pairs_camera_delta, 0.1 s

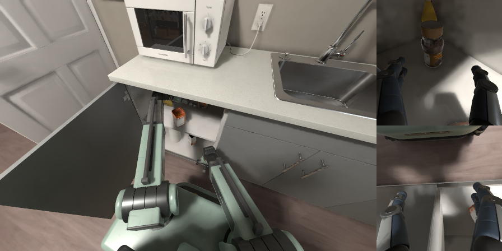R 135 285 890, 8 57 82, -93 -26 27, 126, tips 0 -75 146, 12 74 147, -12 74 147. L 12 -192 906, 81 -1 59, 43 70 -58, 126, tips 0 75 146, 12 -73 147, -12 -73 146. Camera 1237, 0 -64 -77

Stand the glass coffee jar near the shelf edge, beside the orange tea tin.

R: position x=+0 y=+0 z=+0 | L: position x=+25 y=-20 z=+36 rotation rx=-0.2 ry=+1.1 rz=+3.0 thumb thumb_x=+0 thumb_y=-1 thumb_z=+0 index index_x=+0 index_y=+1 index_z=+0 middle middle_x=+0 middle_y=+0 middle_z=+0
